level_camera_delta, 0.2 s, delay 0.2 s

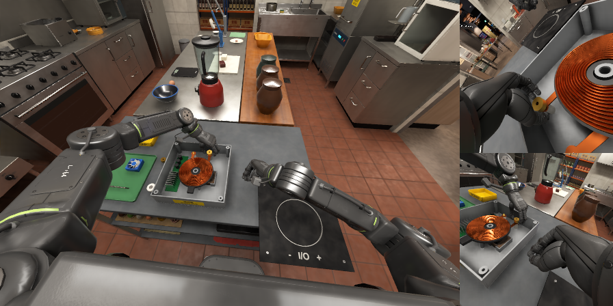R 58 473 265, -44 90 -2, -6 -1 100, 0, tips 13 36 102, 20 42 105, 4 41 105, -8 35 51, -18 34 46. L -95 564 448, 0 100 0, -97 0 23, 36, tips 13 -15 104, 20 -64 105, 5 -63 105, -9 -34 56, -18 -33 50. Base. Head 6 52. Camera 625, 0 78 62, 100 0 0

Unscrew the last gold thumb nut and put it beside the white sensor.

R500500500t501501499i500498499m500500499r500500500l500500500 L500500500500500500483t499489500i500511500m500511500r500500499l500500500 B500500500
